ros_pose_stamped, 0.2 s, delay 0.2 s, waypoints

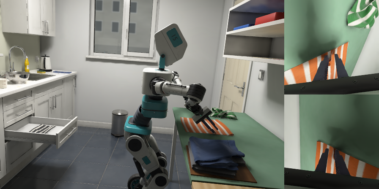R 461 -186 833, 71 6 -70, -70 3 -71, 22. L 447 138 833, 65 -36 -67, 76 20 62, 22. Base. Camera 10 -1692 1353, -4 98 -20, 100 6 7
right_pose: {position: {x: 0.4612, y: -0.1856, z: 0.8330}, orientation: {x: -0.652, y: 0.652, z: -0.249, w: 0.298}}
right_gripper: {position: 0.0220}
left_pose: {position: {x: 0.4467, y: 0.1380, z: 0.8326}, orientation: {x: 0.626, y: 0.667, z: 0.101, w: 0.391}}
left_gripper: {position: 0.0225}
base: {forward: 0.0000, left: 0.0000, turn_left: 0.000}

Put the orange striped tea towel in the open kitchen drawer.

right_pose: {position: {x: 0.4413, y: -0.1867, z: 0.8630}, orientation: {x: -0.673, y: 0.672, z: -0.200, w: 0.236}}
right_gripper: {position: 0.0250}
left_pose: {position: {x: 0.4311, y: 0.1471, z: 0.8626}, orientation: {x: 0.591, y: 0.728, z: 0.071, w: 0.340}}
left_gripper: {position: 0.0255}
base: {forward: -0.0010, left: 0.0000, turn_left: 0.000}
